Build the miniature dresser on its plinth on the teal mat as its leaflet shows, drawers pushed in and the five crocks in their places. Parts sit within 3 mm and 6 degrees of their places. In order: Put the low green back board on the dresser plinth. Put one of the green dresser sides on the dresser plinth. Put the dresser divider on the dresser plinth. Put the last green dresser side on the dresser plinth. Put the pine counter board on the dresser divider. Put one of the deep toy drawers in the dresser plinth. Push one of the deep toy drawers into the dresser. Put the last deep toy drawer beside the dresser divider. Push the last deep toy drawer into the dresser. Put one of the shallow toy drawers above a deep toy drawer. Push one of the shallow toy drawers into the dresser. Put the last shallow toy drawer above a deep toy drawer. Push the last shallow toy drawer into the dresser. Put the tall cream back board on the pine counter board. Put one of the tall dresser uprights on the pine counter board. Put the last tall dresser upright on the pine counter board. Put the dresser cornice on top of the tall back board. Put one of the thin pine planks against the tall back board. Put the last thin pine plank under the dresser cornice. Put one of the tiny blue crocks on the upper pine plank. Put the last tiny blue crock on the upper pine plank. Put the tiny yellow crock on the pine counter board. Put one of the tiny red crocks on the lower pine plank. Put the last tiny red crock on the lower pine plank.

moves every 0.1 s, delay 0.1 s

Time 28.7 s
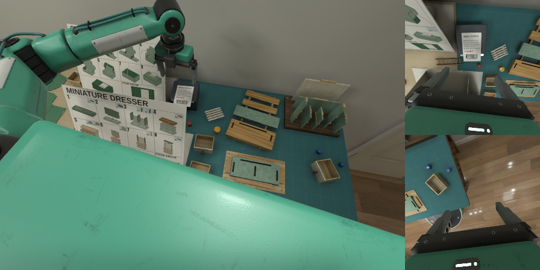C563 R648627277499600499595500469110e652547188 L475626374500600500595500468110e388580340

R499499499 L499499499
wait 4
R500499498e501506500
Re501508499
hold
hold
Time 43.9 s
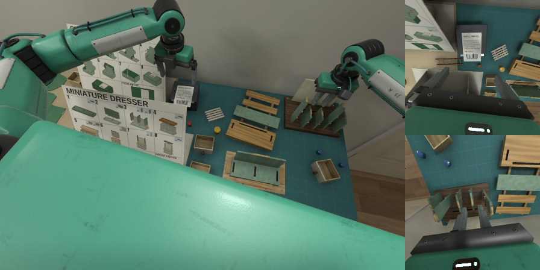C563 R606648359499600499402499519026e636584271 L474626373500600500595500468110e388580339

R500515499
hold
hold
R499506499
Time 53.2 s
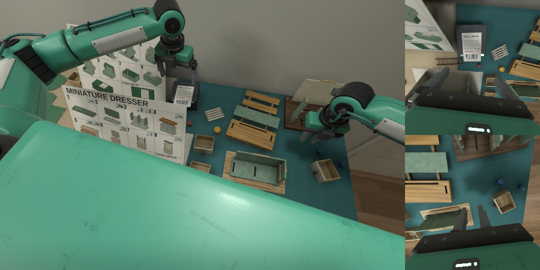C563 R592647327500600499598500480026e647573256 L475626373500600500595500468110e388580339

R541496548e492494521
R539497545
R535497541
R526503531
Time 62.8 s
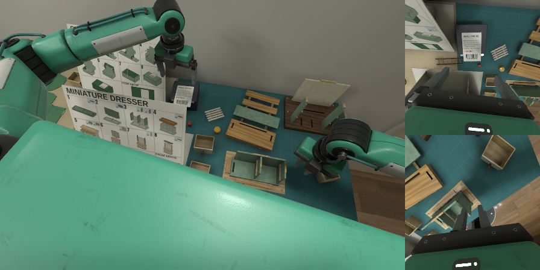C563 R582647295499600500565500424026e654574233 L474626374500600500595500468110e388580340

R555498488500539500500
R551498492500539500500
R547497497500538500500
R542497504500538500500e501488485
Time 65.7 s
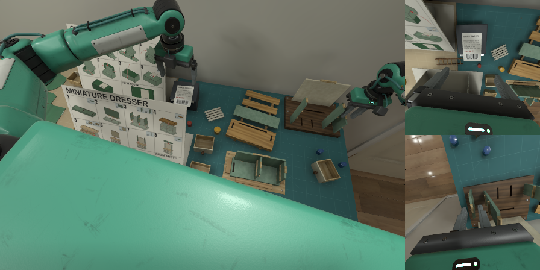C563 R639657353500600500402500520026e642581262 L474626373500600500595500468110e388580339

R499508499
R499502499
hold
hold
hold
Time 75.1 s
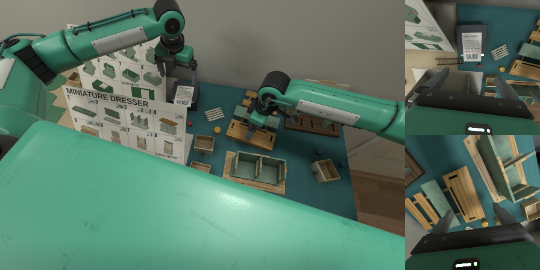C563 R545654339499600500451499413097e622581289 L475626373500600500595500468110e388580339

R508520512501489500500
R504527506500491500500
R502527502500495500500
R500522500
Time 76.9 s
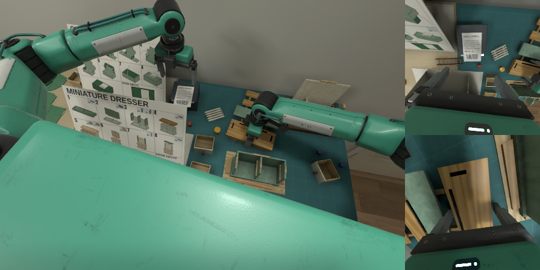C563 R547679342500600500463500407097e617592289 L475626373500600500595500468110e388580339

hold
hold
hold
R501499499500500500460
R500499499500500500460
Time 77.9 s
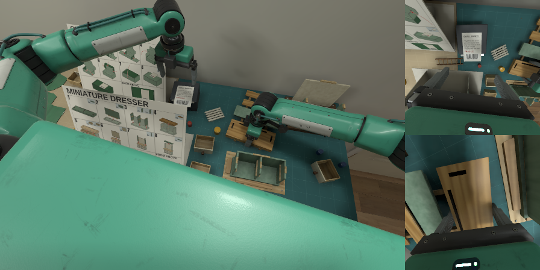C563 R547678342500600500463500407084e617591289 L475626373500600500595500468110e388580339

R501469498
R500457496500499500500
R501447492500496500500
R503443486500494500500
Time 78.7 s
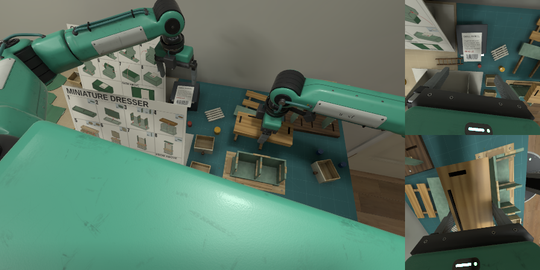C563 R550643324500600501477501403084e632574281 L475626373500600500595500468110e388580339

R512496436499491500500e525495469
R512500436499492500500
R511504439499493500500
R510507443499493500500
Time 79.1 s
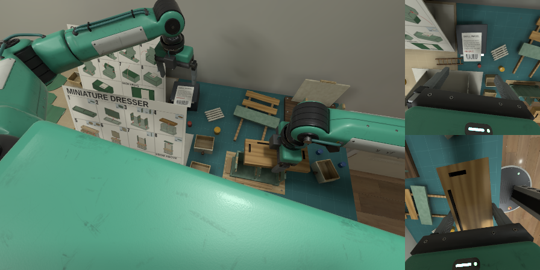C563 R556643295500600501491501400084e642573267 L475626373500600500595500468110e388580339

R508509457
R505511472499498500500
R502507486
hold
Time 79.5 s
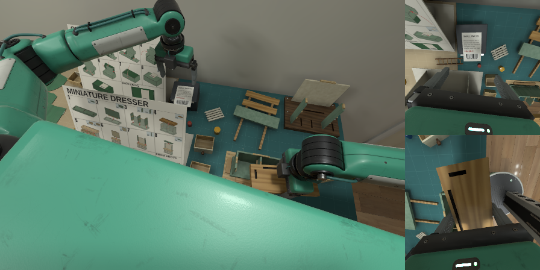C563 R558647285500600500495500400084e646576259 L475626374500600500595500468110e388580340

hold
hold
hold
R500495499e499493503 L500494499e501496501
R500488499e499486503 L500487499e502489501
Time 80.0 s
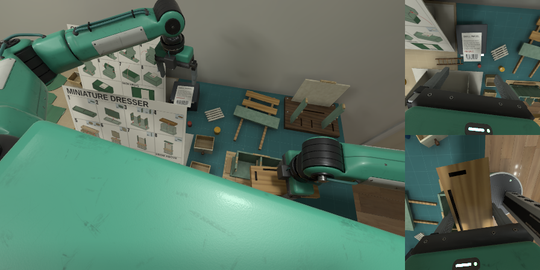C563 R558646285500600500494500400084e646575259 L475626374500600500595500468110e388579340

R499482499e499482501 L499482499e502484500
R499483499e499484501 L500484498e502485500
R500490499e500490501 L500490498e502491500
hold
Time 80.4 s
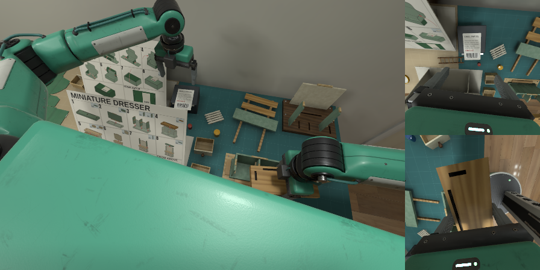C563 R558646285500600500495500400084e646575260 L475626374500600500595500468110e388580340

L500499500
hold
hold
hold
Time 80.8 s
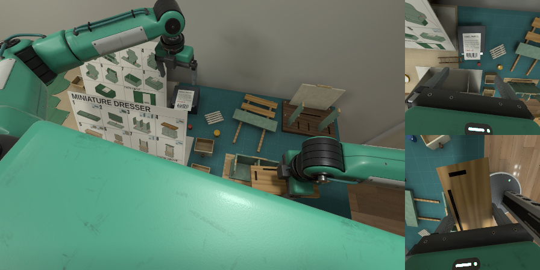C563 R558646285500600500494500400084e646575259 L475626374500600500595500468110e388580339

B497505496
B491516485
B484529473
B479539466
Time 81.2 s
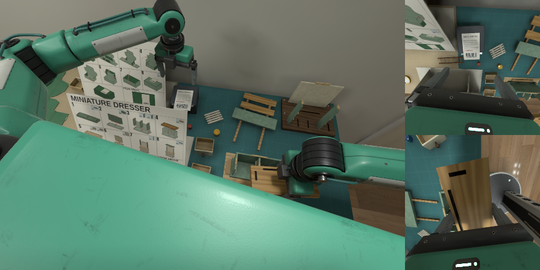C563 R557647284499600500494500400084e646575262 L474626373500600500595500468110e387580338

B478541464
B481536468
B487525478
R505501501500500500500
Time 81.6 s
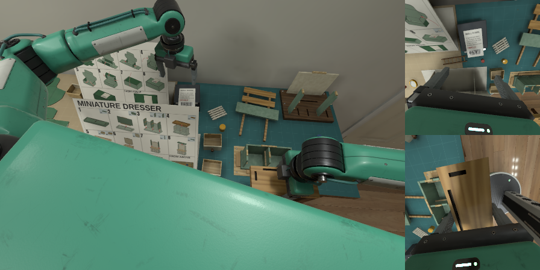C563 R559646285500600500495500400084e648575260 L475626374501600500595500468110e390580340

hold
hold
hold
hold
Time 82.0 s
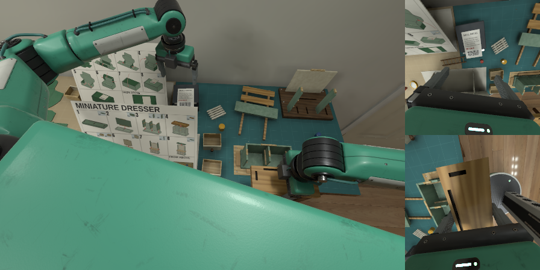C563 R557647285500600500495500400084e644575259 L474626374500600500595500468110e387580339

hold
hold
hold
hold
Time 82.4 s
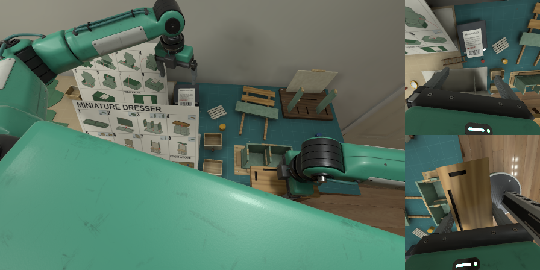C563 R558646285500600500495500400084e646575260 L475626374500600500595500468110e388580339

R500499499
R499500500
R500507504
R501515510
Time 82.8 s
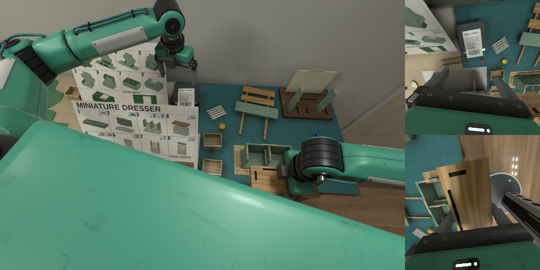C563 R558648286500600500495500400084e645576260 L475626374500600500595500468110e388580340

R501521516
R501524519
R500520516
R501513511
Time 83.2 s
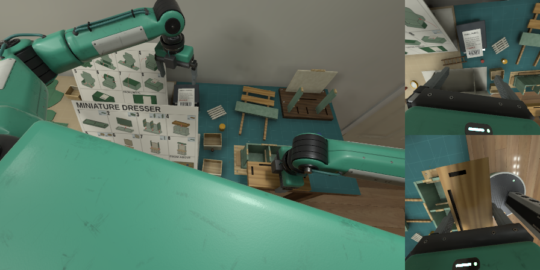C563 R558658293500600500495500400084e643580262 L475626374500600500595500468110e388580339

R500505505
hold
hold
hold
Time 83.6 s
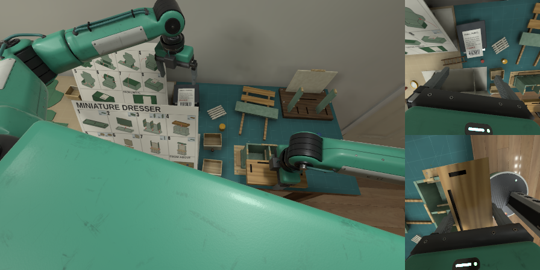C563 R558660295500600500495500400084e642581263 L475626374500600500595500468110e388580339

R501499507
R501499517
R501500528499501500500
R502500535e491495518
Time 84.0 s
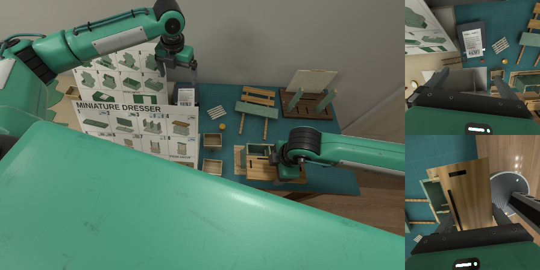C563 R559660302500600499494499400084e641580266 L475626374500600500595500468110e388580340

R502500533e492494517
R501502526
R501504519
R501504513
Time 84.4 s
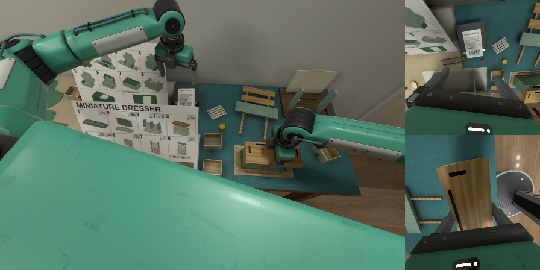C563 R559661314500600499494499400084e637579272 L475626373500600500595500468110e388580339

R501502506
hold
hold
hold
hold
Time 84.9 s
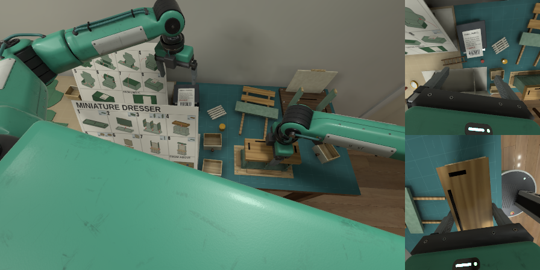C563 R560662316500600499494499400084e637580273 L475626373500600500595500468110e388580339

R499500499
hold
R500501499
R500502499
R500503499
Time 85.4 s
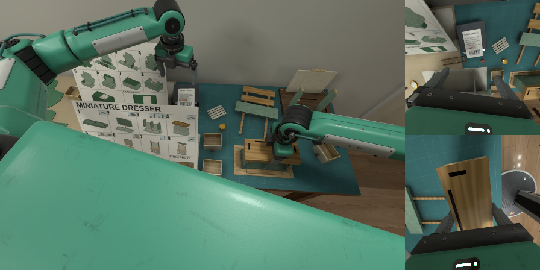C563 R559663316500600499494499400084e637580273 L475626373500600500595500468110e388580339

R500504499
R500504499
R500503499
hold
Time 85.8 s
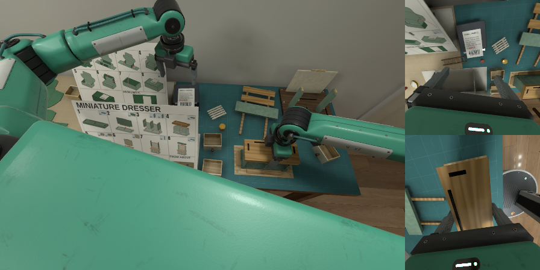C563 R559665317500600500494500400084e636581273 L475626373500600500595500468110e388580339

R500499499500500500500
hold
R500499499
hold
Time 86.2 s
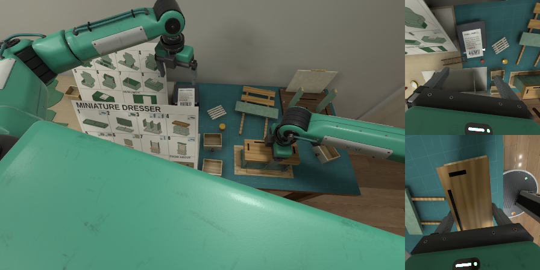C563 R559665316500600500494500400084e636581273 L475626373500600500595500468110e388580339

hold
hold
R500499498499500500514
hold
hold
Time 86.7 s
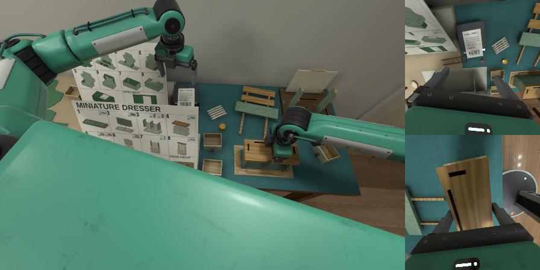C563 R559664316500600499494499400098e636581273 L475626373500600500595500468110e388580339

hold
R500499499
R500490499
R500478499
R505474500500503500500
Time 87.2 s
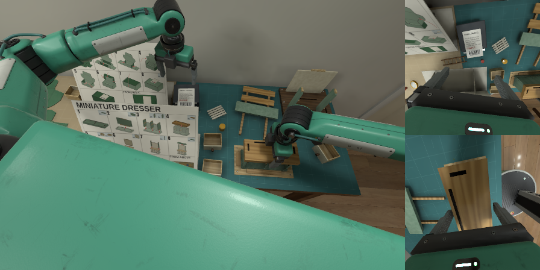C563 R559660316500600499494499400098e637579273 L475626373500600500595500468110e388580339

R511477500500506500500
R519485501500515500500
R527494502500526500500
R532499503500534500500
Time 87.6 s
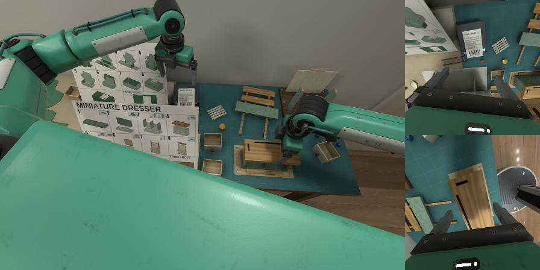C563 R569653318500600499464499407098e642575267 L475626373500600500595500468110e388580339

R534500503500539500500e511499479
R534501503500540500500e510498480
R532502503500540500500e509499481
R530501503500540500500
